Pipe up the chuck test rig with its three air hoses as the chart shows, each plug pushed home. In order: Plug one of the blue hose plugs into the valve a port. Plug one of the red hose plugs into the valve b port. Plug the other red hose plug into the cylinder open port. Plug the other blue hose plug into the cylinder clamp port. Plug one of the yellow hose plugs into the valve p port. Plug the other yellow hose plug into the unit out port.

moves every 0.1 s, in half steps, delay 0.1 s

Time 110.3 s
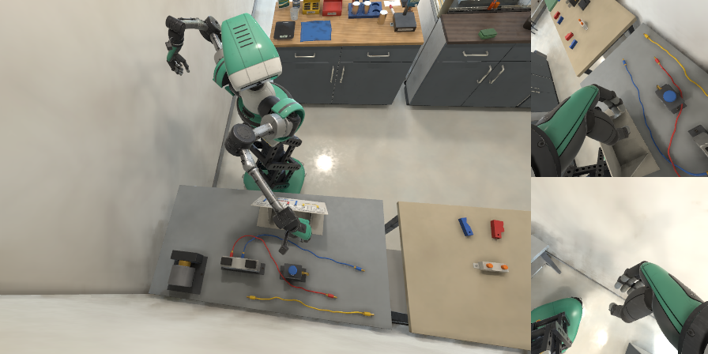C564 R369711501526596489404527507029t515525624i521569626m504569625r488570622l472572609e395708572 L499756301469595505406469516029t515475625i524431626m507431626r490460566l479461559e450689378

B500508522
B499513535
B498517545
B497521555
B497524564
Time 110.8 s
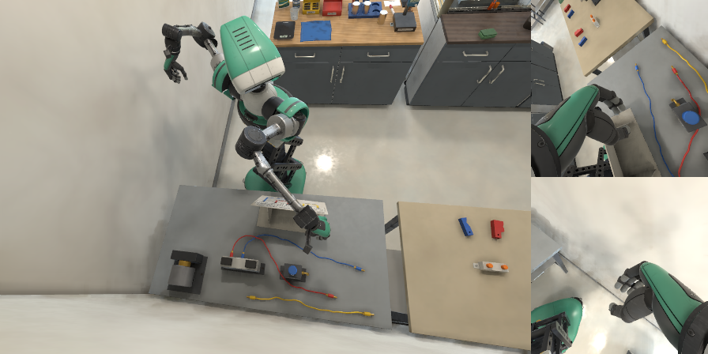C564 R369712485528596492404528496029t515525624i521569626m504569625r488570622l472572609e389708561 L521755302470595501405470505029t515475625i524431626m507431626r490460566l479461559e462689374

B497527572
B496528576
B495529579
B496530580
B496530580
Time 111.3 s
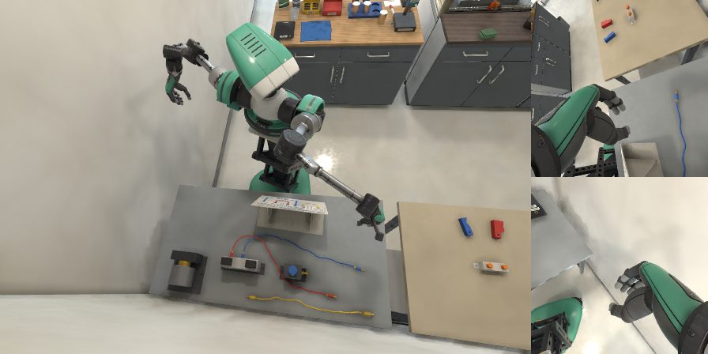C564 R379712451529596500409528471029t515525624i521569626m504569625r488570622l472572609e378708531 L575755315470595493407470479029t515475625i524431626m507431626r490460566l479461559e498689368

B496528576
B496526571
B497523563
B497520555
B498517545
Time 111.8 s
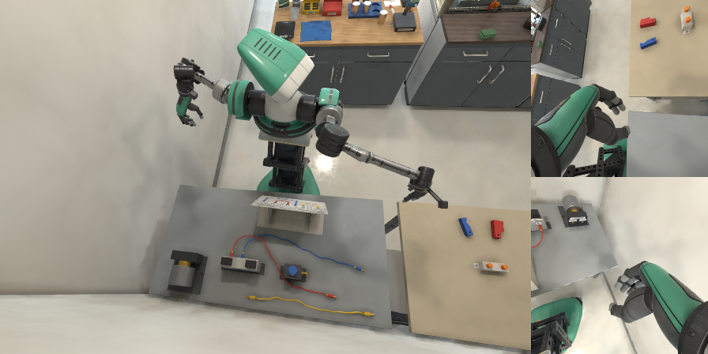C564 R397711421528596508419528448029t515525624i521569626m504569625r488570622l472572609e376708497 L622756341473595486416469456029t515475625i524431626m507431626r490460566l479461559e534689372

B499513534
B499508521
B500504510
B501502507
B504502515
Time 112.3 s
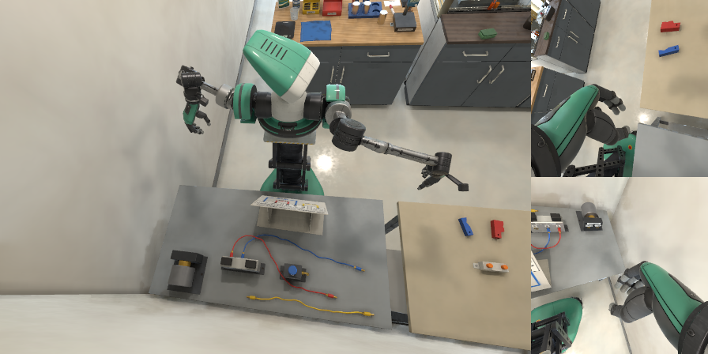C564 R405711413527596510424527441029t515525624i521569626m504569625r488570622l472572609e378708484 L636755353474595483420469449029t515475625i524431626m507431626r490460566l479461559e548689377

B506504527
B509506538
B511509547
B513510557
B515512565
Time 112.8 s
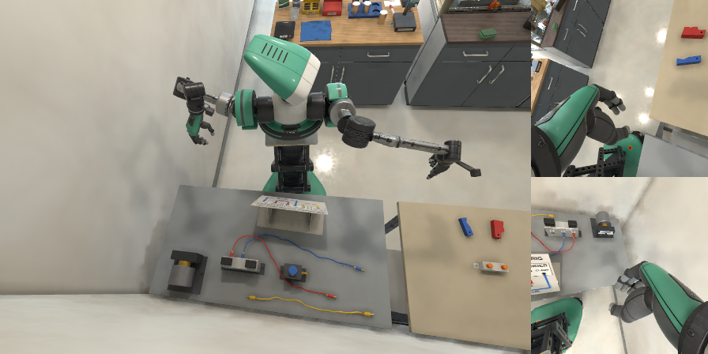C564 R413712396526596513432528432029t515525624i521569626m504569625r488570622l472572609e377708466 L650755367477595480427470439029t515475625i524431626m507431626r490460566l479461559e558689379

B516513572
B517514577
B517514580
B518515581
B518515581
